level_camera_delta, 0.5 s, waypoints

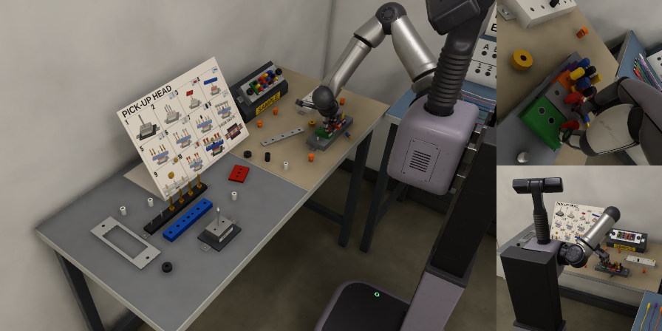R 280 926 1275, 0 100 0, 60 0 80, 3, tips 13 29 105, 14 51 105, 6 38 53, -9 36 47. Base. Camera 1833, 0 65 76, 100 0 0

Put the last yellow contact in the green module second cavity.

R500500500500500500506t500496500i500503500m500500505r500498504 B500500500
